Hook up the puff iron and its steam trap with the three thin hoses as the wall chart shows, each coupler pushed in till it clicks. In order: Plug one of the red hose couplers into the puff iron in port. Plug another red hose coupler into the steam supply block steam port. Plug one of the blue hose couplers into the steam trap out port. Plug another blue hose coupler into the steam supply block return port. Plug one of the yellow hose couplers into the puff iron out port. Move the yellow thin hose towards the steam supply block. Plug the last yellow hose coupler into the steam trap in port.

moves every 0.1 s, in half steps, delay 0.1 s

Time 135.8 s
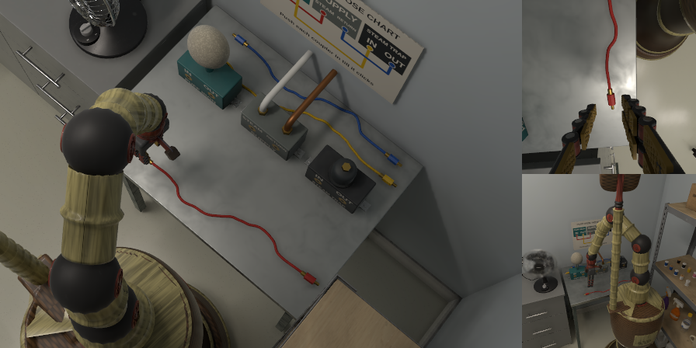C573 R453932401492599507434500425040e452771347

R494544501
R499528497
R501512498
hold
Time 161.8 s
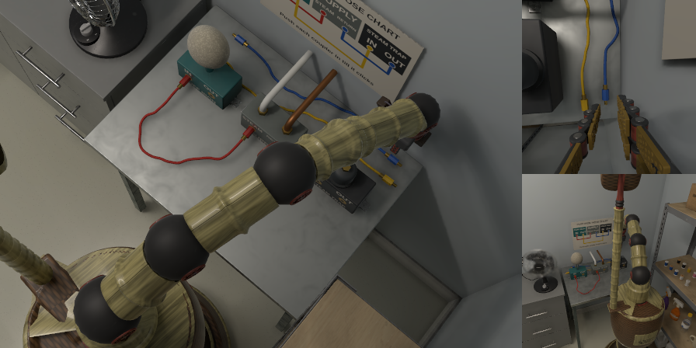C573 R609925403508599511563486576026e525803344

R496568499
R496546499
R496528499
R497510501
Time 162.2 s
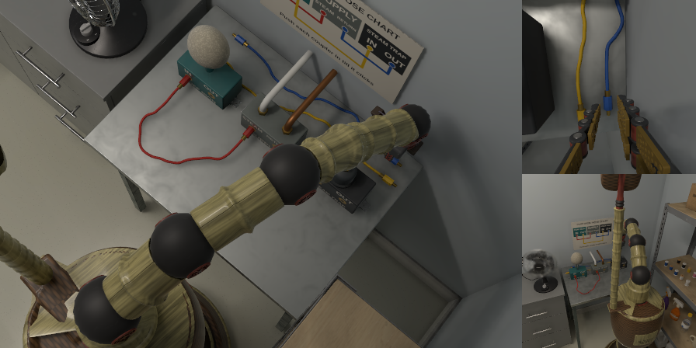C573 R609939404510599512564485576026e528813346

hold
hold
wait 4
R496496499
hold
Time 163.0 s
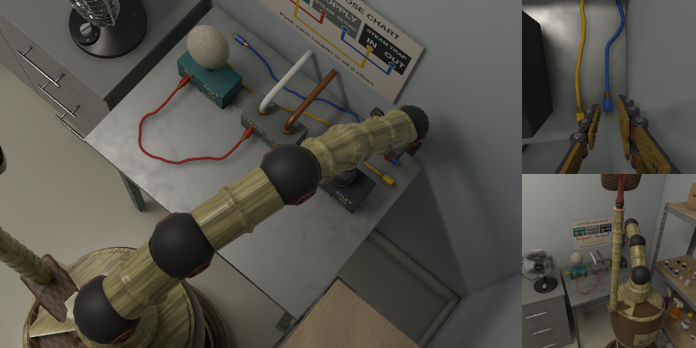C573 R609940404510599512564485576026e528813347

hold
hold
R500506500499500502500
R502516501
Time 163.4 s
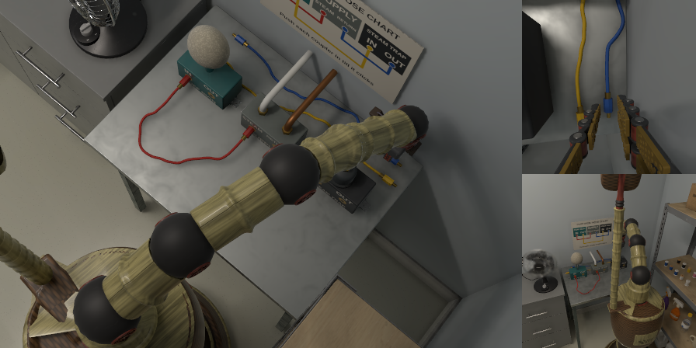C573 R608940404510599512564485576026e529814347

R502534504495500504500
R502544504492502504500
R501544503
R501532503500500500500
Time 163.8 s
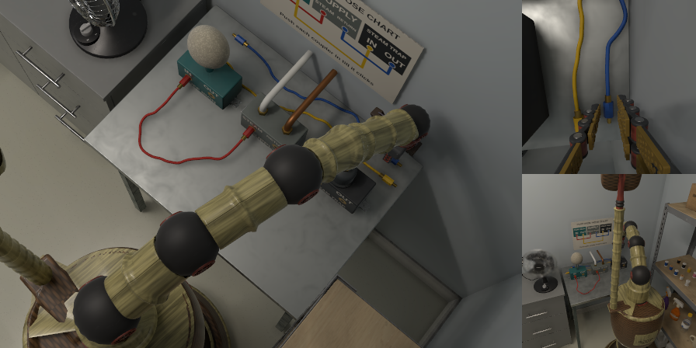C573 R609948405507599507565490576026e531823350

R500520500
R498512499
R498504499
hold
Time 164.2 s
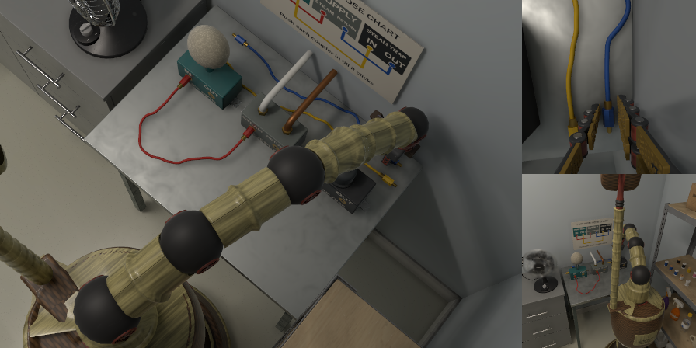C573 R610953405507599508565489576026e532826350

hold
R498496499500500500474
hold
hold
hold
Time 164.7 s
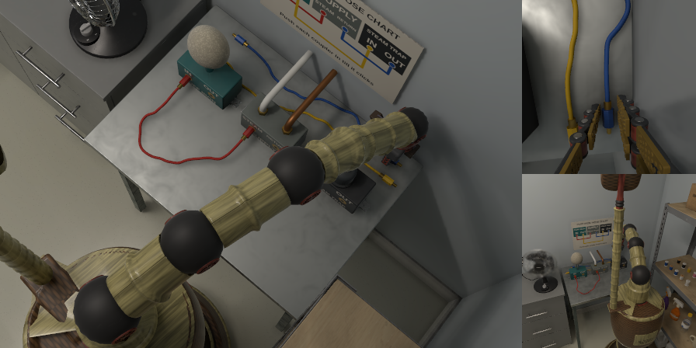C573 R610953405507599508565490576024e532826350

hold
hold
hold
hold
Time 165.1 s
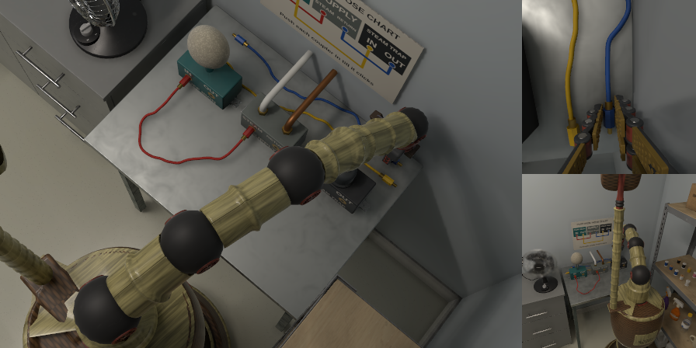C573 R610953405507599508565490576017e532826350

hold
hold
R496484495
R493470493
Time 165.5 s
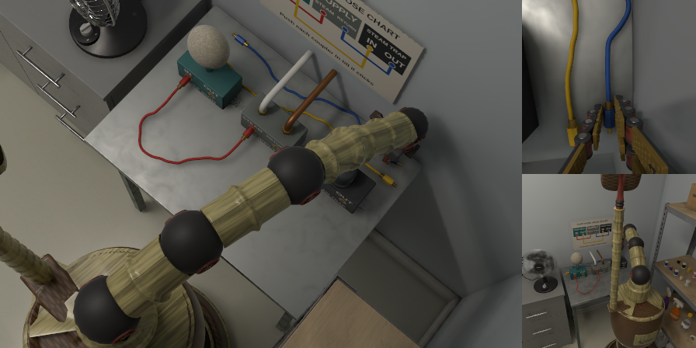C573 R610953405507599508565490576017e532825350

R491444489
R487422487
R487394484501500498500
R483374482503500499500
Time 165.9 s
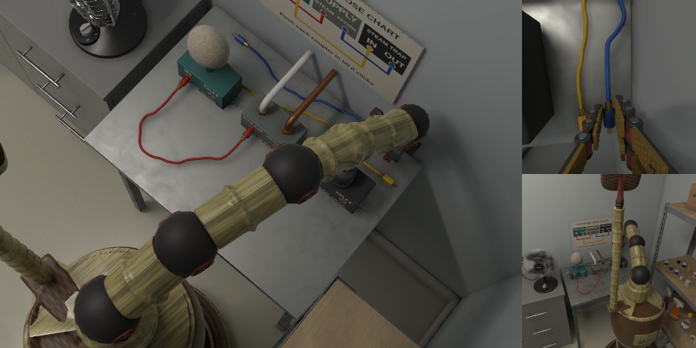C573 R607938403508599509564488576017e528812347

R483358482505500496500
R485350483506500494500
R487348487510500492500
R491348492513500492500
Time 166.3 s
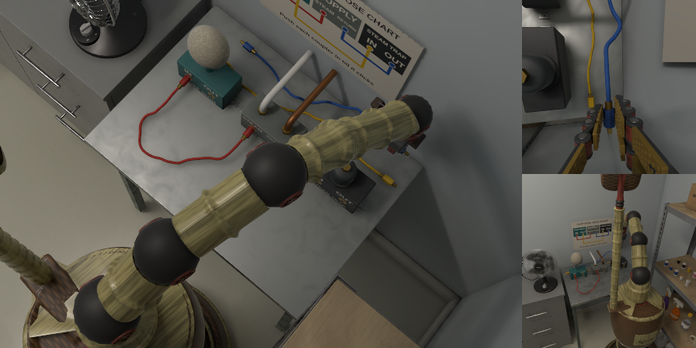C573 R604911400512598513564482575017e520795341

R493350493513500492500
R493348496514500490500
R493348496515500488500
R492348494515500488500
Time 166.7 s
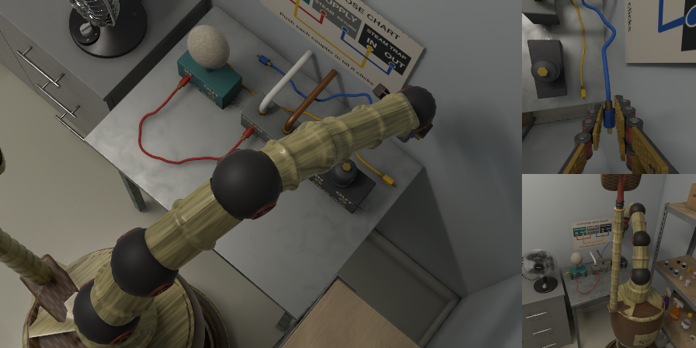C573 R603876398521595525561467572017e505772329

R490350493514500490500
R492350494514500490500
R492350494515500488500
R487354494515500488500
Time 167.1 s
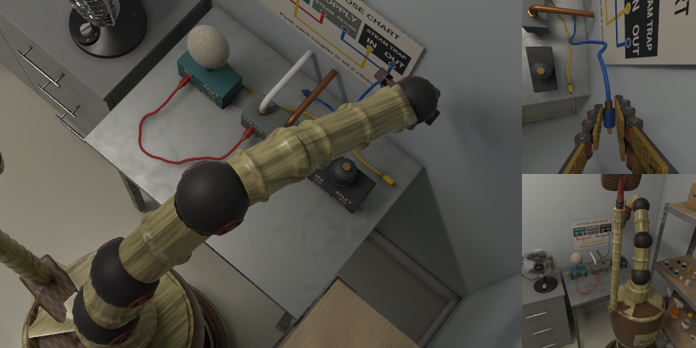C573 R601845397530589534558455568017e492760320

R477358494515500488500
R469362496512498489500
R458374498511498491500
R448384499510500492500
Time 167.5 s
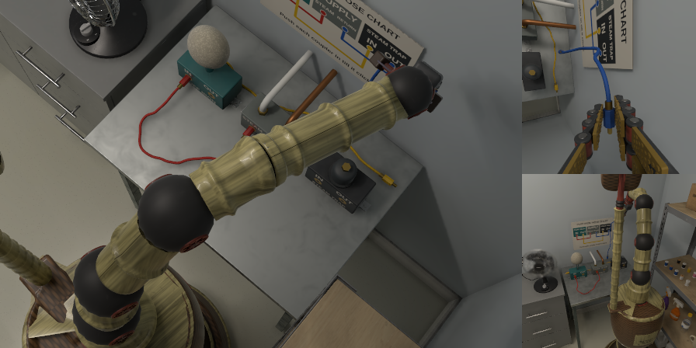C573 R595816396537583543553444563017e480752312

R436398498509500494500
R426410499508500496500
R415424501
R404438503503500499500
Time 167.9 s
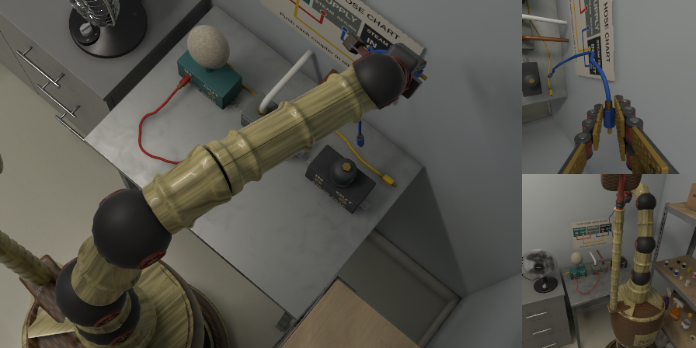C573 R579797397540579547551438560017e465747305

R393452505
R385466507
R375482508498498503500
R368496510494498506500
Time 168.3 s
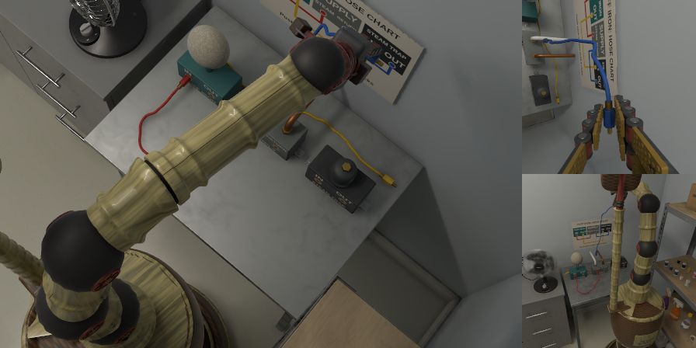C573 R555790399541578547551438560017e450744296

R365512515493498507500
R365524518492500509500
R371536517492500509500
R379544515491498511500
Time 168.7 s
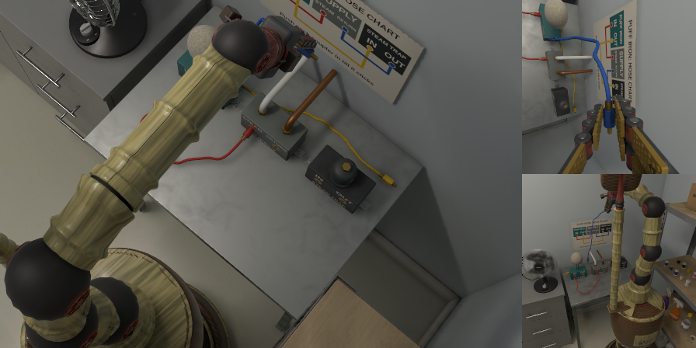C573 R526795403538582542553443563017e442745287

R392552510489498512500
R410558505488498514500
R430564497488500514500
R449570490488500514500
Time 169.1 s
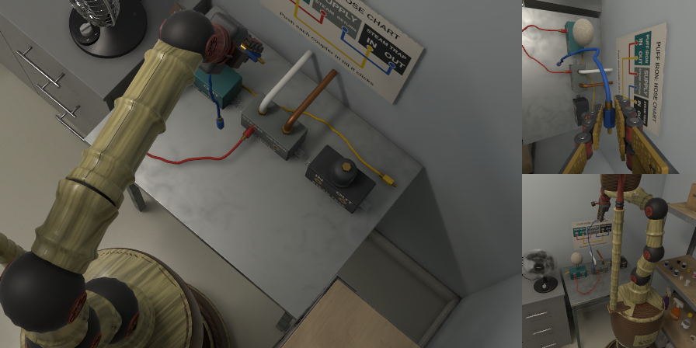C573 R507808405531588535557453568017e442745285

R466574482488500514500
R483578474487500513500
R503582466487500513500
R519584460487500513500
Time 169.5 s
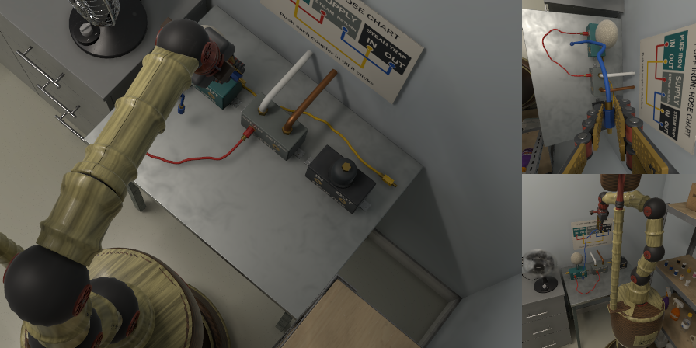C573 R503825401523594527560465571017e443746288

R538588451487500513500
R551590442486498510500
R565594435486498510500
R574596429486496510500
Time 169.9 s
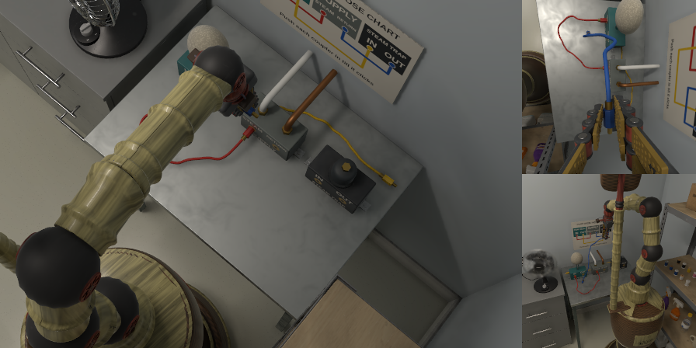C573 R513845390514598517562478575017e447747295

R578596430487494508500
R577598431488492507500
R574602432488490507500
R572604432489488505500
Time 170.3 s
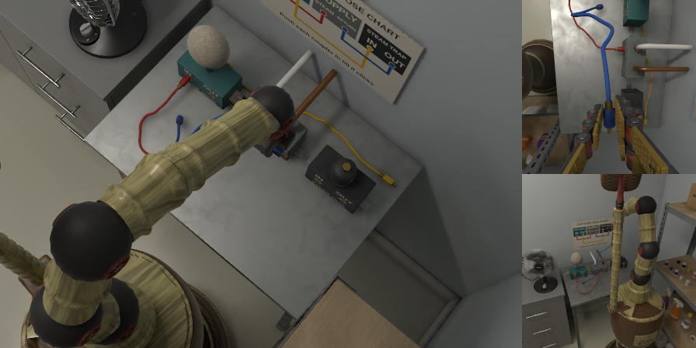C573 R529867375505599509559489580017e459750305

R569608436489484505500
R567610439489482502500
R561616442490476501500
R554622445492468502500
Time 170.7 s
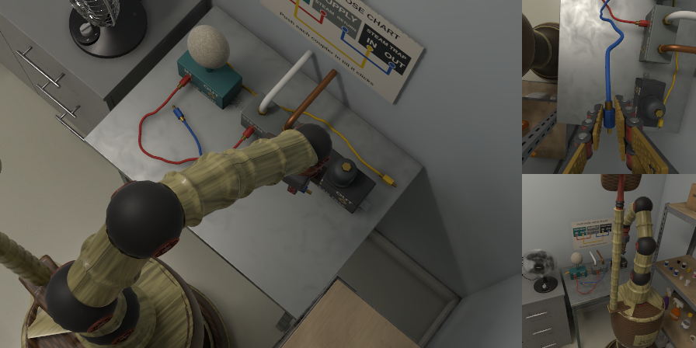C573 R544892363501600502548498588017e477757314

R544628448496460499500
R538632453498452499500
R532632459499442497500
R529628467499436497500
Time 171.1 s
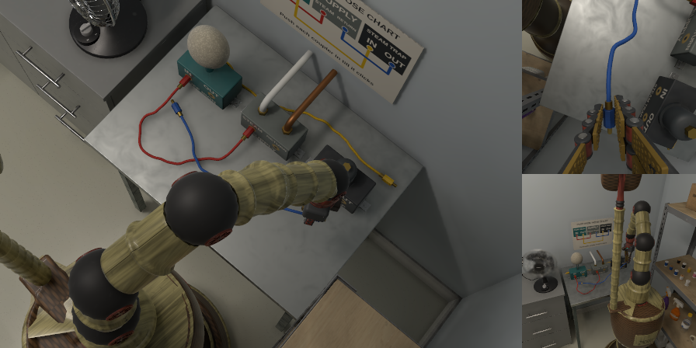C573 R553920353499600500515501599017e496770320

R529612481502428497500
R529590496502422497500
R526560512502420497500
R522534529501420498500
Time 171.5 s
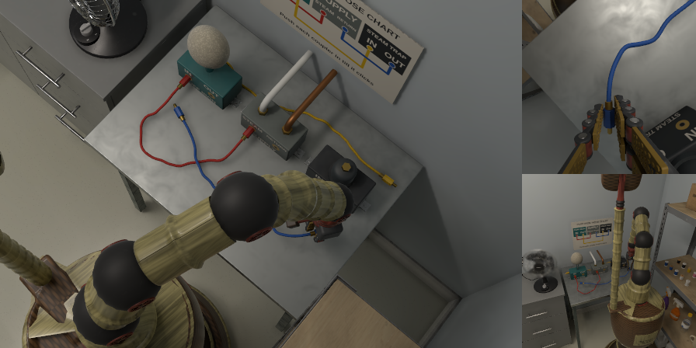C573 R559941351499600500461500592017e510783325

R521518541501426498500
R524514543501438498500
R527510539501460498500
R524506533501478498500
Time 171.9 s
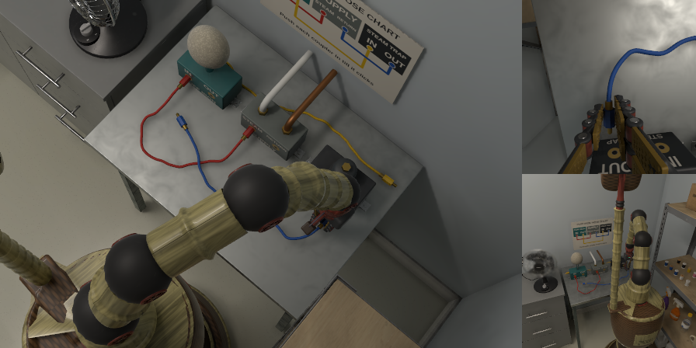C573 R565945360500600500425500567017e513789330

R516502523
R508500513
hold
R500496500
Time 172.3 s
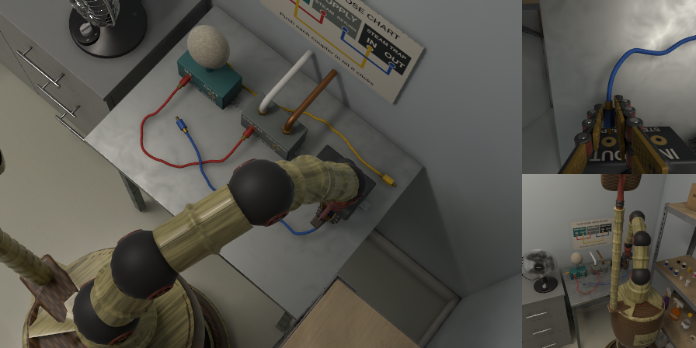C573 R567946363500600500423500564017e515791332

hold
hold
R507496504500498500500
R513494509
